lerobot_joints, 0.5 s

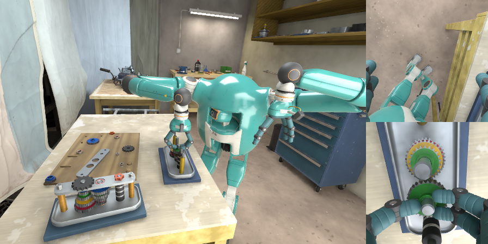R joints 106 64 -70 126 94 -90 -39, 401 -127 88, 1 -1 -100, -57 82 -1, 12, tips 0 -16 129, 12 14 131, -12 13 131. L joints 114 89 -57 131 -63 99 26, 358 231 217, 0 0 -100, 69 -73 0, 126, tips 0 75 145, 12 -74 147, -12 -74 147. Torso joints 390. Base. Camera 1079 185 503, -85 -38 -36, -43 90 7
{"right_j1.pos": 105.9, "right_j2.pos": 64.1, "right_j3.pos": -69.7, "right_j4.pos": 126.1, "right_j5.pos": 94.1, "right_j6.pos": -89.8, "right_j7.pos": -38.6, "right_grip.pos": 10, "right_thumb_x.pos": 0.0, "right_thumb_y.pos": -15.7, "right_thumb_z.pos": 129.3, "right_index_x.pos": 11.5, "right_index_y.pos": 14.0, "right_index_z.pos": 131.1, "right_middle_x.pos": -11.5, "right_middle_y.pos": 13.4, "right_middle_z.pos": 130.9, "left_j1.pos": 113.8, "left_j2.pos": 89.0, "left_j3.pos": -57.0, "left_j4.pos": 131.1, "left_j5.pos": -62.9, "left_j6.pos": 99.2, "left_j7.pos": 26.1, "left_grip.pos": 100, "left_thumb_x.pos": 0.0, "left_thumb_y.pos": 75.1, "left_thumb_z.pos": 145.4, "left_index_x.pos": 11.5, "left_index_y.pos": -74.1, "left_index_z.pos": 146.5, "left_middle_x.pos": -11.5, "left_middle_y.pos": -74.1, "left_middle_z.pos": 146.5, "t1.pos": 390.1, "forward.pos": 0.0, "left.pos": 0.0, "turn_left.pos": 0.0}

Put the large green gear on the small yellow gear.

{"right_j1.pos": 104.2, "right_j2.pos": 63.8, "right_j3.pos": -70.5, "right_j4.pos": 126.2, "right_j5.pos": 91.8, "right_j6.pos": -88.7, "right_j7.pos": -38.6, "right_grip.pos": 0, "right_thumb_x.pos": 0.0, "right_thumb_y.pos": -9.8, "right_thumb_z.pos": 126.3, "right_index_x.pos": 11.5, "right_index_y.pos": 8.0, "right_index_z.pos": 127.4, "right_middle_x.pos": -11.5, "right_middle_y.pos": 7.8, "right_middle_z.pos": 128.2, "left_j1.pos": 113.8, "left_j2.pos": 89.0, "left_j3.pos": -57.1, "left_j4.pos": 131.1, "left_j5.pos": -62.9, "left_j6.pos": 99.3, "left_j7.pos": 26.1, "left_grip.pos": 100, "left_thumb_x.pos": 0.0, "left_thumb_y.pos": 75.1, "left_thumb_z.pos": 145.4, "left_index_x.pos": 11.5, "left_index_y.pos": -74.1, "left_index_z.pos": 146.5, "left_middle_x.pos": -11.5, "left_middle_y.pos": -74.1, "left_middle_z.pos": 146.5, "t1.pos": 390.2, "forward.pos": 0.0, "left.pos": 0.0, "turn_left.pos": 0.0}
